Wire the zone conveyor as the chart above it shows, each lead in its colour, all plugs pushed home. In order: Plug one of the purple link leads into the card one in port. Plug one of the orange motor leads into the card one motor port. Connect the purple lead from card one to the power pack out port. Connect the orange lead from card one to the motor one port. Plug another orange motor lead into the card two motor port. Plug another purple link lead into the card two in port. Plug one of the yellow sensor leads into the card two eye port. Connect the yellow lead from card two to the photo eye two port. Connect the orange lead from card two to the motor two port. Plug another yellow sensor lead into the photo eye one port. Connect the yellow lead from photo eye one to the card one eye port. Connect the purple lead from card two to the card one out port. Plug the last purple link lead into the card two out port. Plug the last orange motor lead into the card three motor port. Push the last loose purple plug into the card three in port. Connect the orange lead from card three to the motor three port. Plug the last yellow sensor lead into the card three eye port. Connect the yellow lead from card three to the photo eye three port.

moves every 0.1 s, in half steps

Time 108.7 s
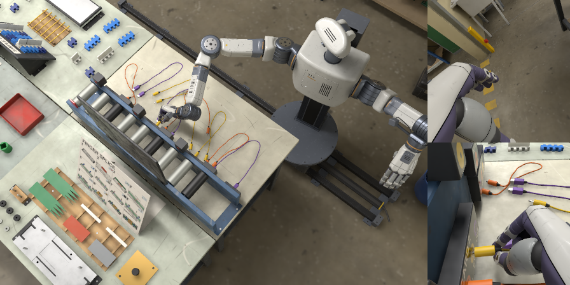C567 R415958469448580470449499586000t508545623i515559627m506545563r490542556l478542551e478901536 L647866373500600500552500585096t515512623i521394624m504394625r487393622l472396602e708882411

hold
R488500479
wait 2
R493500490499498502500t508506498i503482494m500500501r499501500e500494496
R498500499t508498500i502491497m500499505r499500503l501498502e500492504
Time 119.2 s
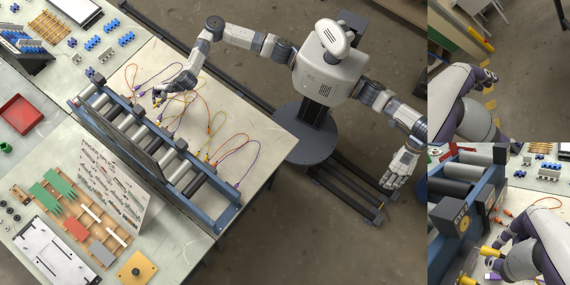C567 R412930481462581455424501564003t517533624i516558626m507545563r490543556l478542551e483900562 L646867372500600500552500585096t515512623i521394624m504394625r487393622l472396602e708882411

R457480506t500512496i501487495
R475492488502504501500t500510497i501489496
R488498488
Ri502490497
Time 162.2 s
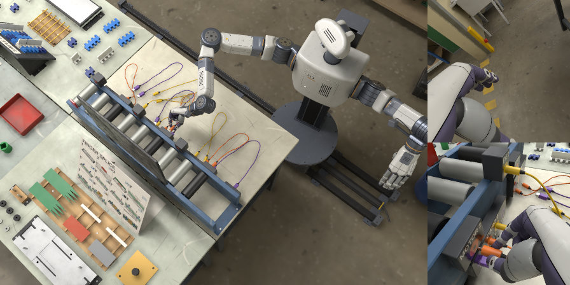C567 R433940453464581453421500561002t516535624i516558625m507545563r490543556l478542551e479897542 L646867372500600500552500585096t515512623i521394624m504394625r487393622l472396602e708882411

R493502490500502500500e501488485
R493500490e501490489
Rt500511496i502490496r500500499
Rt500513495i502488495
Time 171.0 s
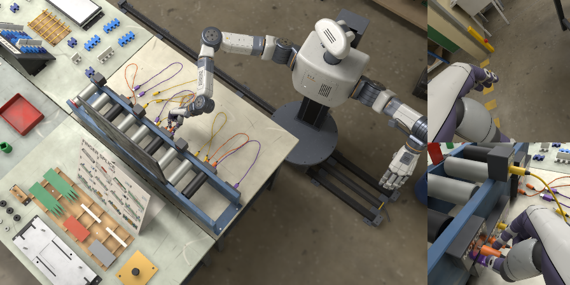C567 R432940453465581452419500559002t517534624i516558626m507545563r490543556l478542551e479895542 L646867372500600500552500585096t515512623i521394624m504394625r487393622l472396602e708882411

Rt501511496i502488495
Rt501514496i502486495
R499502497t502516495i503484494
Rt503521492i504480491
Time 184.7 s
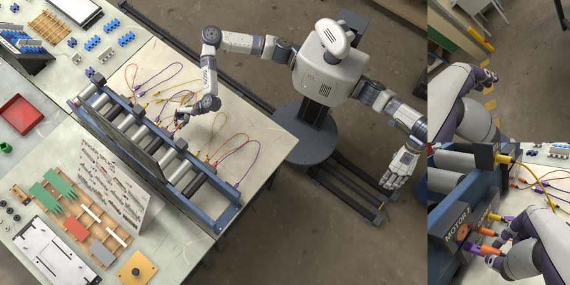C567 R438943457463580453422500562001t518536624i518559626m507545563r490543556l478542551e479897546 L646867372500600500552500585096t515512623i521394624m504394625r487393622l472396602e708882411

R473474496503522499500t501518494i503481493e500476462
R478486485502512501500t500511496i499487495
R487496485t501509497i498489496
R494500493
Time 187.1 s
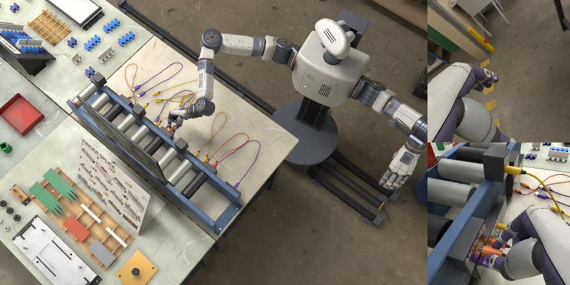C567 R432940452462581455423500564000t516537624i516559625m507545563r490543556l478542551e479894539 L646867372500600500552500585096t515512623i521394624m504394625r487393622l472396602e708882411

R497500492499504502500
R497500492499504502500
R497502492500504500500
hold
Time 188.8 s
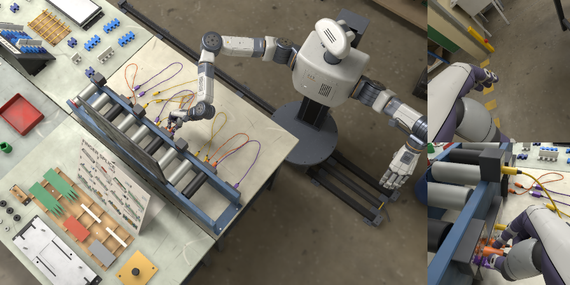C567 R432940451458581458429499570000t515538624i516559626m507545563r490543556l478542551e479893534 L647867372500600500552500585096t515512623i521394624m504394625r487393622l472396602e708882411

R496504489498502499500t508534482i508463478
R494504489500504500500
R494506489500504500500t503528484i506472483
R498510490t501523488i505476487
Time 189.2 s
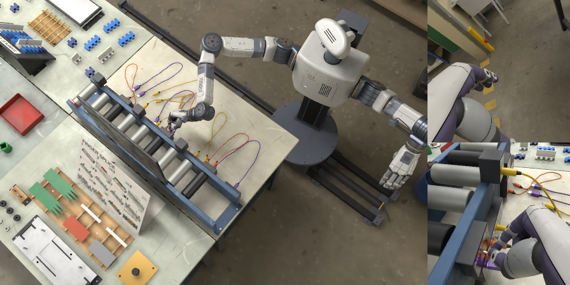C567 R431939450457581459431500572000t518544622i517553623m507545563r490543556l478542551e479893532 L647867372500600500552500585096t515512623i521394624m504394625r487393622l472396602e708882411

R498512490500502500500t498497502i500502501m500499512r500497510l501497508
R498512490500504500500t499500501i500499500m500499510r500497509l501497507
R498512490501504498500t499501500m499500506r500499506
R497508492501504498500r500501500
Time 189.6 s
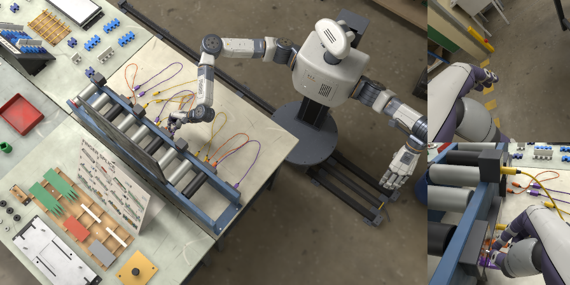C567 R431939449456580460433500574000t516543623i516556625m506544572r490540564l479539558e479892530 L647867372500600500552500585096t515512623i521394624m504394625r487393622l472396602e708882411

Rm500500499l500500499
R496510494r500500499
R495510491
hold
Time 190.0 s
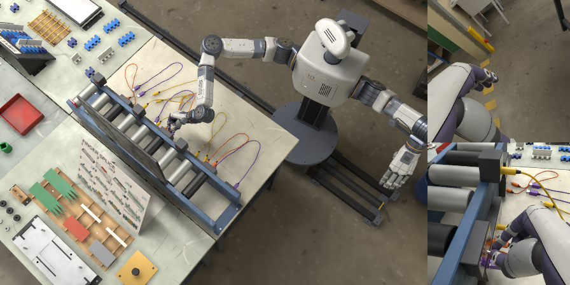C567 R431939449456580461433500575000t515544622i516557625m506544571r490541563l479539557e479892529 L647867372500600500552500585096t515512623i521394624m504394625r487393622l472396602e708882411

R494510493
R494510493
hold
hold
R499504497i501496499
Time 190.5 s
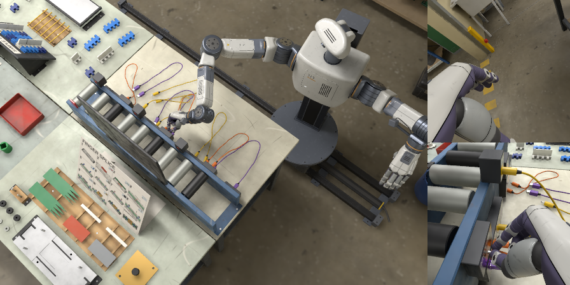C567 R430939449456580461433500575000t515544622i516557625m506544571r490541563l479539557e479892529 L647867372500600500552500585096t515512623i521394624m504394625r487393622l472396602e708882411

R500498500t501500500i500499500
R500496500500500500500t500499500i500501500
R501494503t499497500i499504500
R501494507499494502500t499495500i499506500
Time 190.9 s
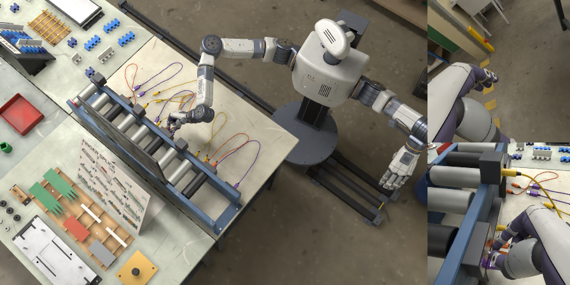C567 R431938449456580460433500574000t515542622i516559625m507544571r490541563l479539557e479892530 L646867372500600500552500585096t515512623i521394624m504394625r487393622l472396602e708882411

R503498512497488501500t500488501i499508500m500500501r500500501l500500501
R504502515497486501500t500489501m500500502r500500502l500500502
R506504516497488501500t501491501
R504506511500492500500m500500502r500500502
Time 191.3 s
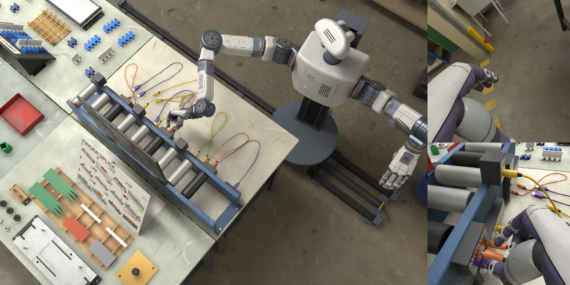C567 R432938452459579455426500568010t515530624i515565625m507544573r490541565l478539559e479893537 L646867372500600500552500585096t515512623i521394624m504394625r487393622l472396602e708882411

R500506504t501497501
R500504500500500500500t500498501
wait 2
Rl501500501
R500502500
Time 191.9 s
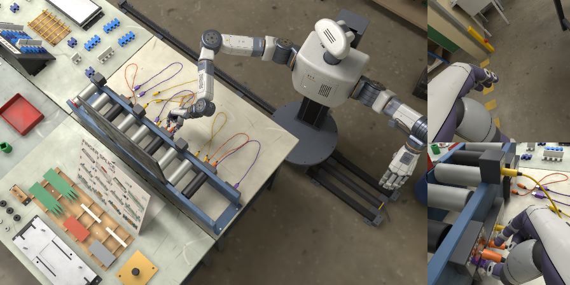C567 R432939452459579455426500567013t515527625i515566625m507544574r490541566l479539559e479894538 L646867372500600500552500585096t515512623i521394624m504394625r487393622l472396602e708882411

R500514500
R502524501
R502518501
R500506500
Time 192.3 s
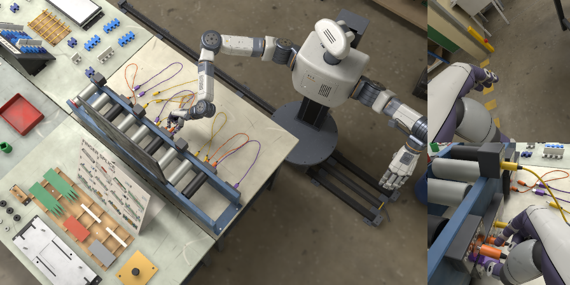C567 R432942452459580455426500567013t515527625i515566625m507544574r490541566l479539560e479895538 L646867372500600500552500585096t515512623i521394624m504394625r487393622l472396602e708882411

hold
hold
Rt500506500i500496501
hold
Rt500506500i501495500
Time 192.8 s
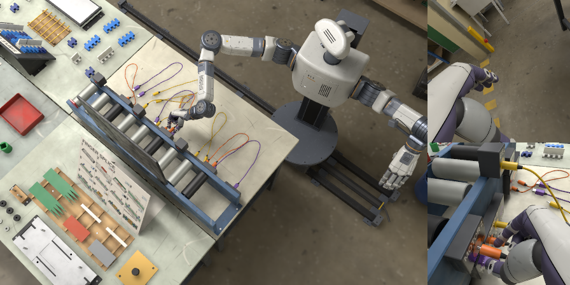C567 R432943452459580455426500567009t515530625i515564626m507544574r490541566l479539560e479895538 L646867372500600500552500585096t515512623i521394624m504394625r487393622l472396602e708882411

Rt500505500i501493500
Rt500500499i501493500
hold
Rt501510497i501491496m500500499r500500499l500500499
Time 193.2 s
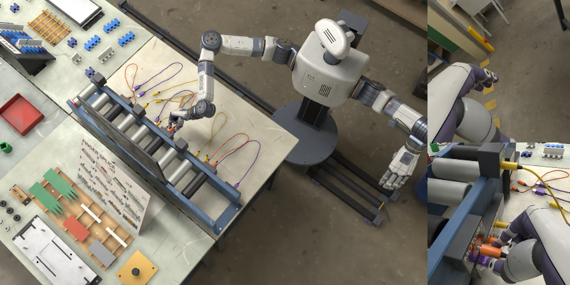C567 R432943452459579455426500567004t515532624i516558627m507544574r490541566l479539560e479895538 L646867372500600500552500585096t515512623i521394624m504394625r487393622l472396602e708882411

Rt502519494i503485493m500500497r500500497l500500497
Rt503525492i504481491
Rt502523492m500500497r500500497l501500497
Rt502520493i501479491m500500497r500500497
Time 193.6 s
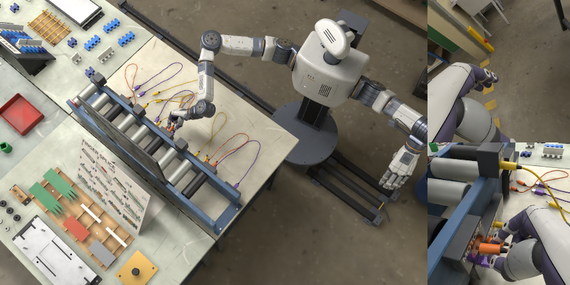C567 R432943453459580455426500568000t516538623i521557626m507544572r490540563l479539557e479895538 L646867372500600500552500585096t515512623i521394624m504394625r487393622l472396602e708882411

Rt502510496i497488494m500500497r500500497l501501498
R503494495t504510496i496488494m500500497r500500497l500500498
R503490493499500502500t504510496i496488494m500500497r500500497l500500498
R502492496t505508497i499489495m500500497l500500498
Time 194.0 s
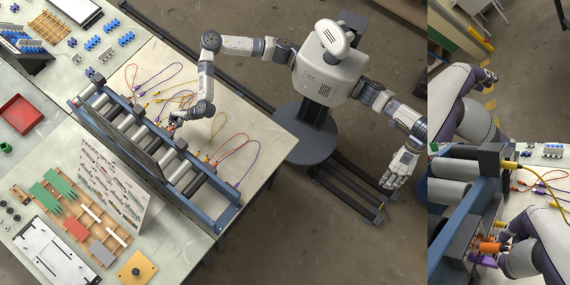C567 R432943452459580455426500568000t511545621i519550623m507544566r490540560l479540554e479895537 L646867372500600500552500585096t515512623i521394624m504394625r487393622l472396602e708882411

R499492497t506502500i500495498m500500497r500501497l500501498
R496494498t507501500i501497499m500501498
R497494496500502500500l500501499
R498494495t507505499i501494498r499501499l500501499
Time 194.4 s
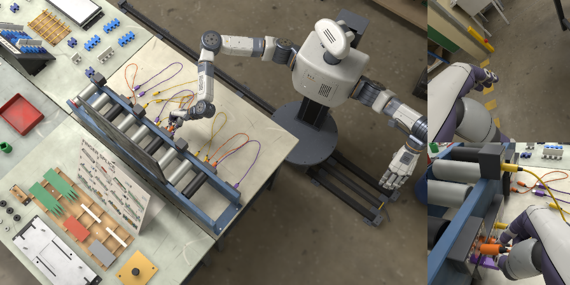C567 R431941452459580456427500568000t510543621i517551623m507545562r491541557l479541552e479894537 L646867372500600500552500585096t515512623i521394624m504394625r487393622l472396602e708882411

Rt507507498i501492497
R499498497t507509497i502490495r499502499
Rt507511496i502488494
Rt507513495i502486493
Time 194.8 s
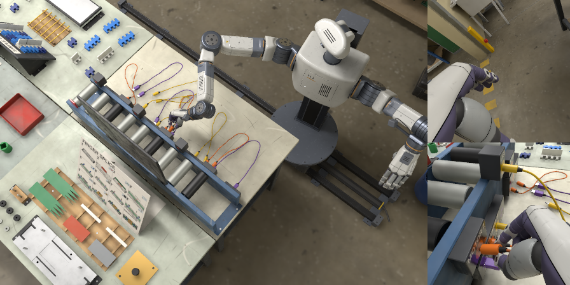C567 R431941452459580456427500569000t510544621i517550623m507545562r490543556l478541551e479894536 L646867372500600500552500585096t515512623i521394624m504394625r487393622l472396602e708882411

Rt507512496i502487494
R499502497t507509497i501489495
R498504495t506506498i499490496
R498510495t506506499i500491497
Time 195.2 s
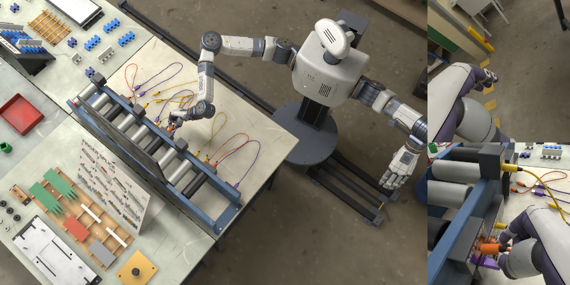C567 R431942452459580456427500569000t510545621i518551623m507545562r490543556l478541551e479894536 L646867372500600500552500585096t515512623i521394624m504394625r487393622l472396602e708882411

R497514496t506505499i500492497
R495516496
R495514497
hold
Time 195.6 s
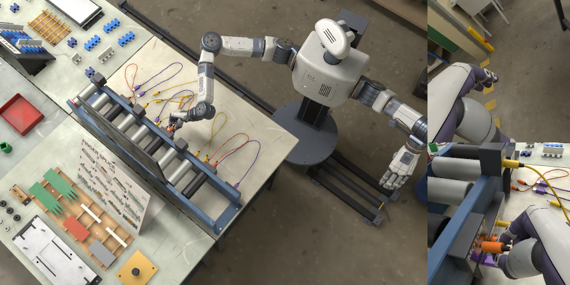C567 R431944451458579456427500568000t509544622i517549624m507545561r490543556l478541551e479895536 L647867372500600500552500585096t515512623i521394624m504394625r487393622l472396602e708882411

R496506498
Ri501494498
hold
Rt507505499
R498502499500500500500t506500500i500500499m500500502r500499502l500500501
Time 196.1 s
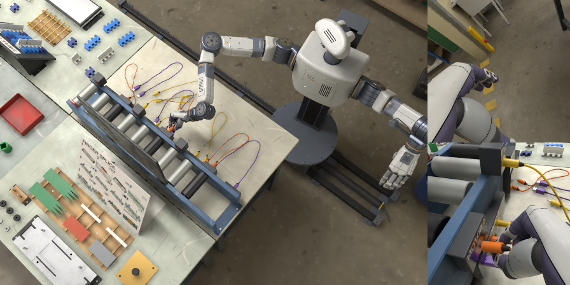C567 R431944451458579456427500568000t509543622i517549624m507545561r490543556l478541551e479895536 L647867372500600500552500585096t515512623i521394624m504394625r487393622l472396602e708882411

R498500499t506490502i499510501m500498508r500498506l501499503
R498500499t506484502i498517501r500499506l501498507
Rt504486502i498515502m499499511r500499507l500499504
Ri499509501m499500509
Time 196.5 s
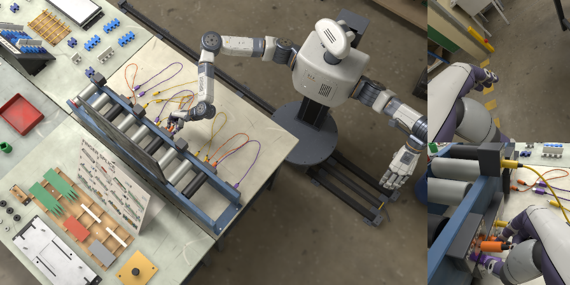C567 R432943451458579455427500568009t515530624i516564625m506543568r490541563l479540557e479895536 L647867372500600500552500585096t515512623i521394624m504394625r487393622l472396602e708882411

Rm500501508r500499503l500500502
R496500498m500501506
R498496499t500499500m500501505r500500501
R498492499l501500501
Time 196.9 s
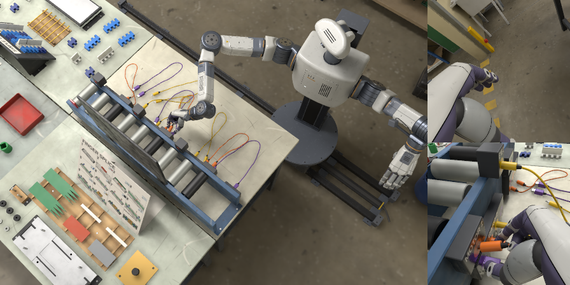C567 R432942452458579455427500569014t515527624i515568626m506544576r490540566l478540559e479895537 L646867372500600500552500585096t515512623i521394624m504394625r487393622l472396602e708882411

R500492500501498498500
hold
R499500497
Rm499500500
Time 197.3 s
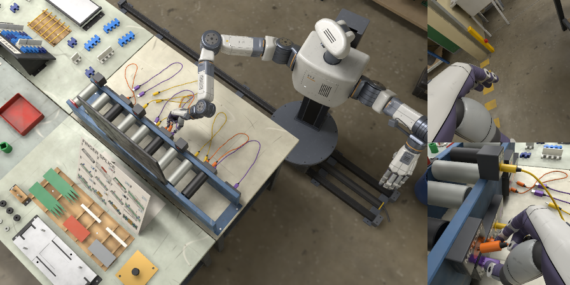C567 R432941452459579455427500568015t515526624i515568626m506544577r490540566l479540559e479895538 L646867372500600500552500585096t515512623i521394624m504394625r487393622l472396602e708882411

Rm500500499
R499504497
R503506495m500499499e501494498
R505510494m500499499e501494494
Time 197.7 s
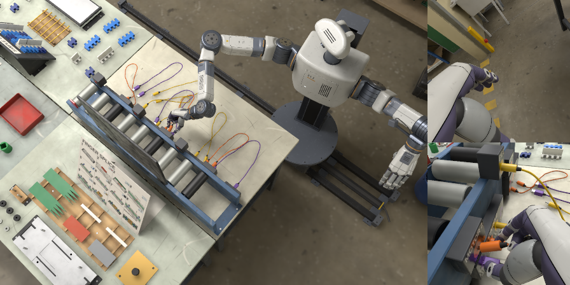C567 R432942452459579455427500568014t515526624i515567626m506544576r490540566l479540559e479894537 L646867372500600500552500585096t515512623i521394624m504394625r487393622l472396602e708882411

R506512492m500499499
R506512492m500499499
R506512492
R505510494
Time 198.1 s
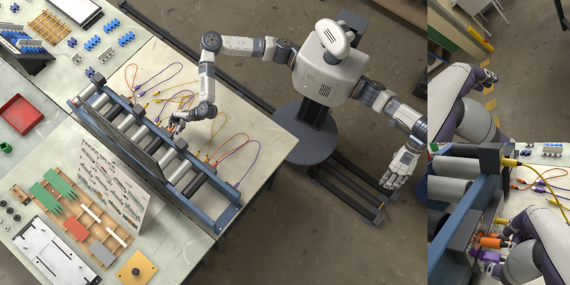C567 R434943451459579455427500568014t515526624i515567626m506543574r490540566l479540559e479894536 L646867372500600500552500585096t515512623i521394624m504394625r487393622l472396602e708882411

hold
hold
hold
R501502503
R502500505500500500500
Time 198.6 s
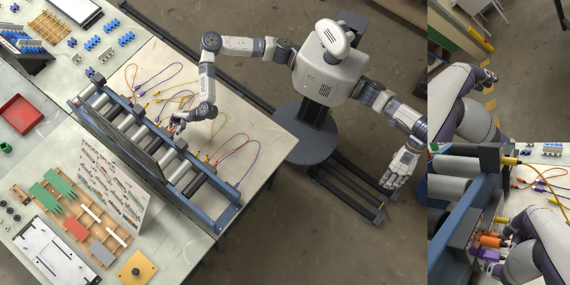C567 R434943451459579455427500568014t515526624i515567626m506543574r490540566l479540559e479894536 L646867372500600500552500585096t515512623i521394624m504394625r487393622l472396602e708882411

R496496509
R491492509
R489488506
R488488501m500500501
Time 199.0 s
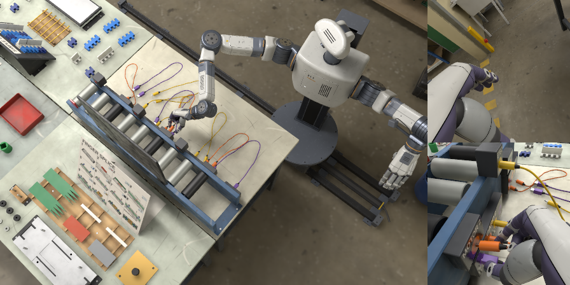C567 R433942452459579455427500568014t515526624i515567626m506543574r490540566l479540559e479894538 L646867372500600500552500585096t515512623i521394624m504394625r487393622l472396602e708882411

R490492498
R494498495
Rm500500499
hold
